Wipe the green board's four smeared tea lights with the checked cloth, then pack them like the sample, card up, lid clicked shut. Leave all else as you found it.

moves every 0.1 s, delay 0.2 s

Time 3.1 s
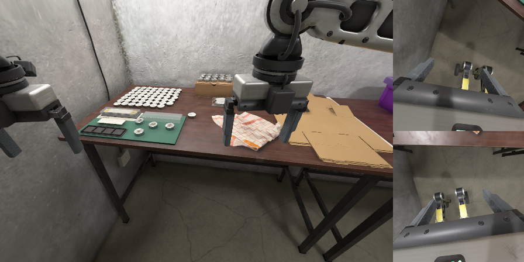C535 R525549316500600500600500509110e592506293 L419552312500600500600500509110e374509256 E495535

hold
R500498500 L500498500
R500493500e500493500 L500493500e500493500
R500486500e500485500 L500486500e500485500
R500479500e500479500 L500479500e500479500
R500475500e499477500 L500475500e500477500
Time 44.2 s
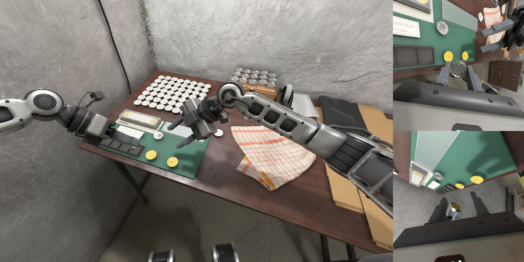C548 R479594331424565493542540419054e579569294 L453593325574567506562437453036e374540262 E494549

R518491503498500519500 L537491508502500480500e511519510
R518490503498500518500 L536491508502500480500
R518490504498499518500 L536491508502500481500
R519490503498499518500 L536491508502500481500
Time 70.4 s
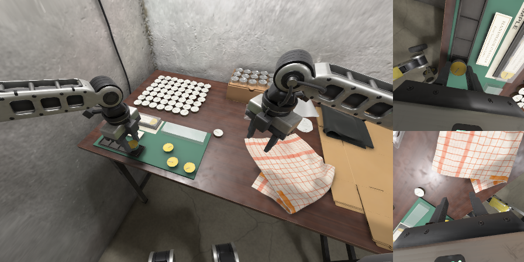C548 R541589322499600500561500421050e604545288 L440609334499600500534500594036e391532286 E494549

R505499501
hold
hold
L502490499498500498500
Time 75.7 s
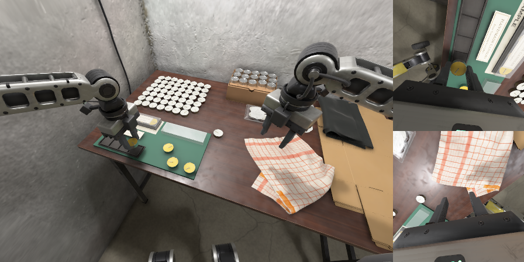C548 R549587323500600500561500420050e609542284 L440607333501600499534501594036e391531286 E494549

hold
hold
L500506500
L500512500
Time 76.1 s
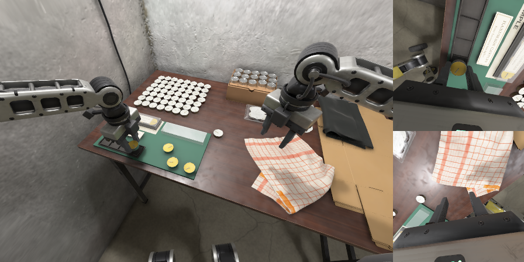C548 R549587323500600500561500420050e609542284 L440610334500600500534500594036e391532286 E494549

L500512500
L500508500500500500510
L501504500
hold
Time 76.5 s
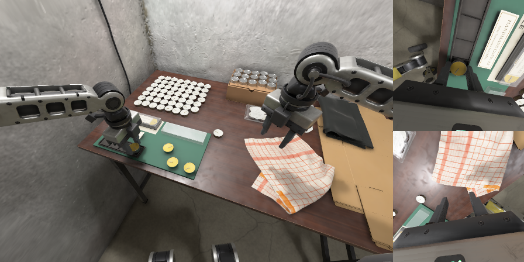C548 R549587323500600500561500420050e609542284 L440614334500600500534500594046e392534286 E494549

L500500500
L500498500
L503488500
L510479501500500500506e503487504
L526480501
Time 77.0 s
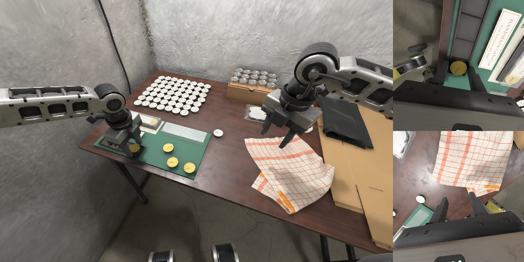C548 R549587323500600500561500420050e609542284 L440614334500600500534500594046e392533286 E494549

L543487501
L552494502
L551498502
L542500502e532500517
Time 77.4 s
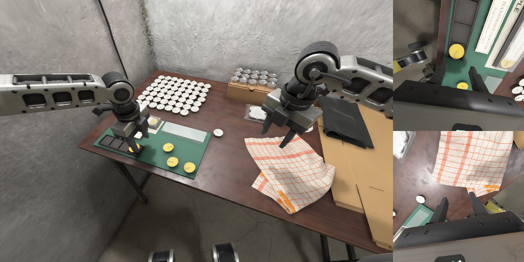C548 R549587323500600500561500420050e609542284 L451606334500600500534500594052e397530291 E494549

L530500501e523498511
L515500501e512502505
L505500500e503503501
hold
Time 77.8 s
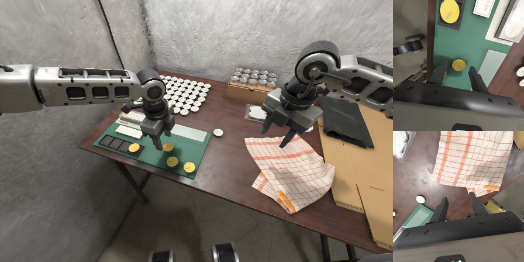C548 R549586323500600500561500420050e608542284 L469606335500600500534500594052e411531298 E494549

hold
L500507500
L500514500
L500518500
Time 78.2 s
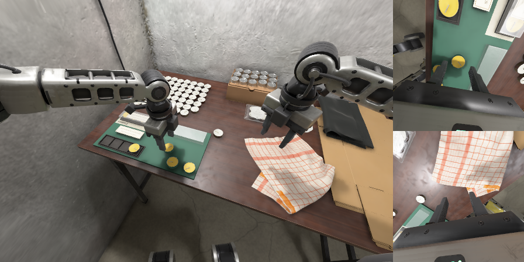C548 R549587323500600500561500420050e609542284 L470606335500600500534500594052e411532298 E494549

L500517500
L500513499
L500508500
hold
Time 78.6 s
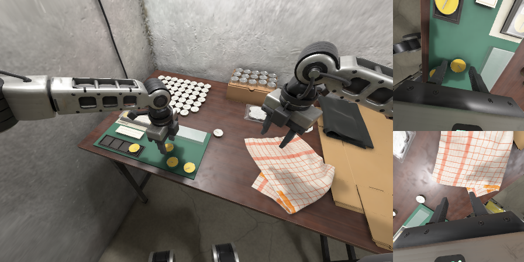C548 R549587323500600500561500420050e609542284 L470614335500600500534500594052e412536298 E494549

hold
hold
L500500500500500500482
hold
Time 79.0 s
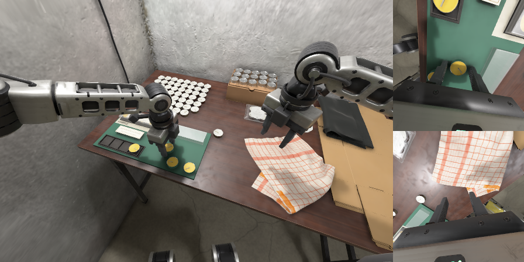C548 R549587323500600500561500420050e609542284 L470615335500600500534500594052e412537298 E494549

hold
L500500500500500500496
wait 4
L500488500
L499477499499500499500e495485500
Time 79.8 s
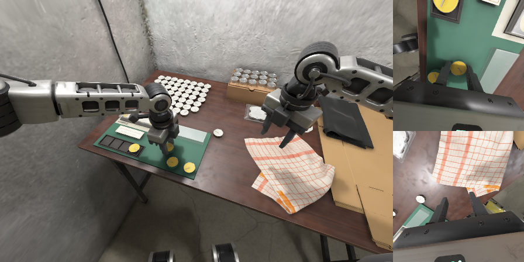C548 R549587323500600500561500420050e609542284 L470615335500600500534500594036e412537298 E494549

L499474495495500494500
L499479491490500490500
L498485490488500487500
L499490489488500486500
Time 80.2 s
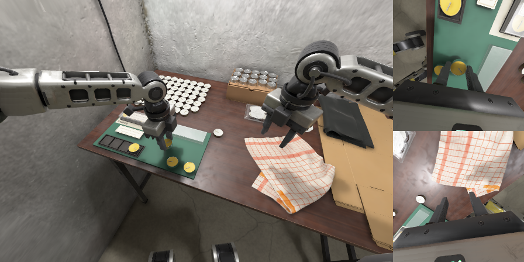C548 R549586323500600500561500420050e608542284 L469606333506600495534503594036e409532298 E494549

L499491488488500486500
L498491488487500487500
L498491489487500487500
L498492489488500486500
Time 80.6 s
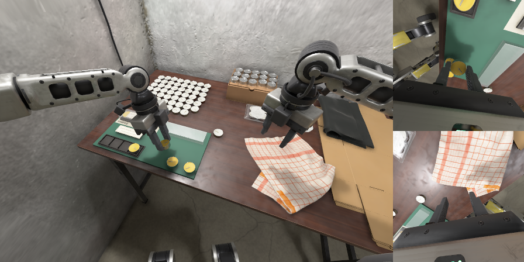C548 R549586323500600500561500420050e609542284 L469601329525594478535513593036e403535294 E494549

L499491489488500486500
L498490489487500486500
L498490489487500487500
L497490490488500487500
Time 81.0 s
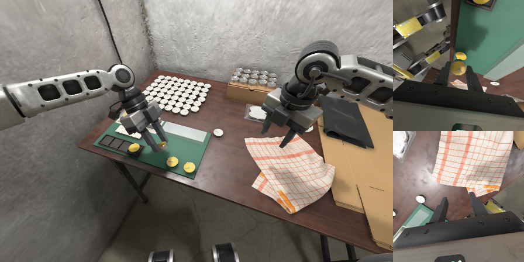C548 R549586323500600500561500420050e609542284 L468597323545579459540523589036e398541290 E494549

L497490490488500486500
L498490490488500486500
L498489489487500487500
L497489490487500487500
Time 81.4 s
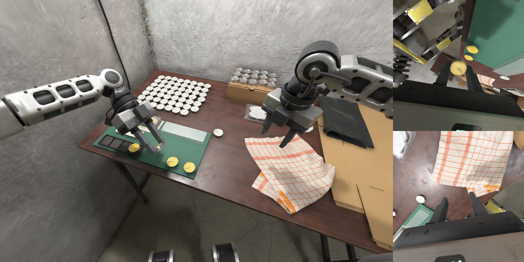C548 R549586323500600500561500420050e609542284 L467592319560560447545530584036e397546288 E494549

L497489491488500487500
L497490491489500487500e500508496
L497492493491500490500
L498494495493500493500
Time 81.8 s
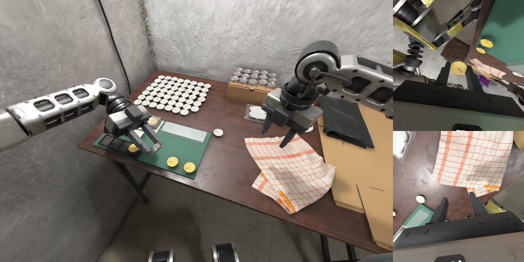C548 R549586323500600500561500420050e609542284 L466588315568540439550535579036e397550286 E494549

hold
L500499499
hold
L500500500500500500500
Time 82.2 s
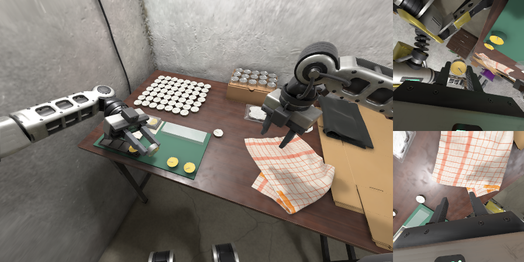C548 R549587323500600500561500420050e609542284 L465587313571529436553537576036e397552285 E494549

hold
L497502502502500502500
L493505504505500506500
L489507507509500510500
L486509509511500512500
L484510511512500513500
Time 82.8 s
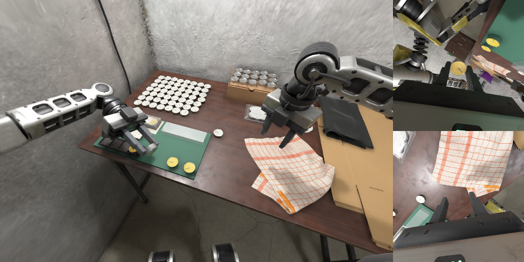C548 R549587323500600500561500420050e609542284 L462588315568539438551535579036e396550285 E494549

L484511511512500513500
L484510512512500513500
L484510511512500513500
L483510511512500514500
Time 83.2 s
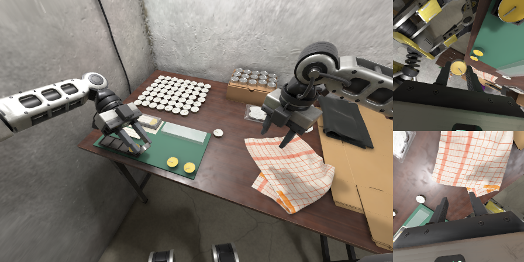C548 R549587323500600500561500420050e609542284 L457592319560559446545531584036e393546285 E494549

L483509511512500514500
L483509512512500513500
L483509512512500513500
L483509512512500513500e496488500
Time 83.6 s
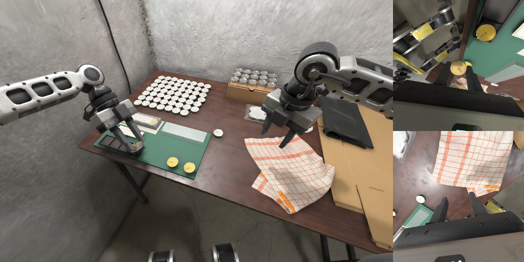C548 R549587323500600500561500420050e609542284 L448597325545580460539523589036e390540284 E494549

L483508512512501513500
L483508512512500514500
L483507512512500514500
L483507512512500513500
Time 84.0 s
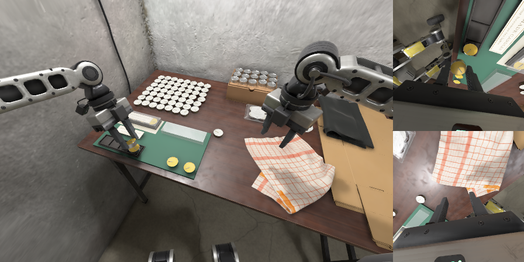C548 R549587323500600500561500420050e609542284 L442600329530592473536515592036e389536284 E494549

L482507512512500513500
L483508512512500513500
L484509511511500512500
L489514508508500508500
